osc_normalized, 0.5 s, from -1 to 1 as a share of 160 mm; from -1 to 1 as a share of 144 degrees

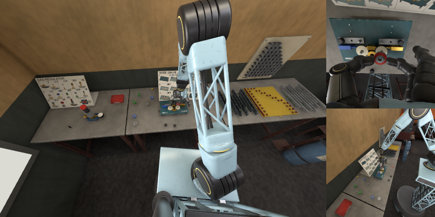R 618 117 983, 0 0 -100, 14 -99 0, 28, tips 0 -28 158, 30 95 176, 0 24 160, -30 95 176. Base. Camera 11 208 1771, 56 4 -83, 7 -100 0

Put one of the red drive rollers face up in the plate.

[-0.012, -0.026, -0.107, -0.001, -0.003, 0.007, 0.82, 0.000, 0.000, 0.000, 0.000, 0.000, 0.000, 0.000, 0.000, 0.000, 0.000, 0.000, 0.000, 0.000, 0.000, 0.000]
